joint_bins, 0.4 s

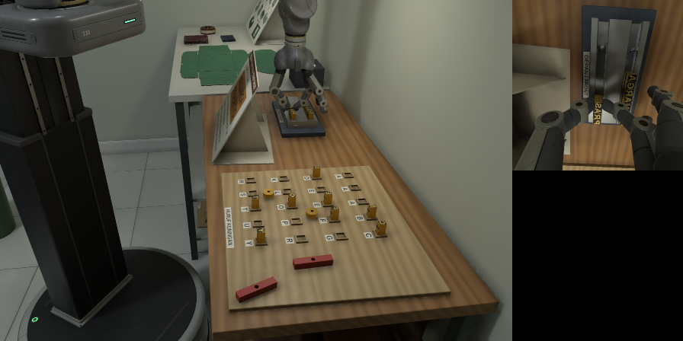R joints -46 59 8 92 -22 36 20, 413 457 893, -1 -1 -100, 85 53 -1, 9, tips 0 -16 176, 30 94 177, 0 16 178, -30 94 176. Torso joints 935. Base. Camera 842 -622 1372, -38 76 -53, 89 45 0

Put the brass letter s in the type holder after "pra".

128 129 128 128 128 127 128 0 128 121 131 128 128 128 128 139 133 128 128 128 128 128 128 128
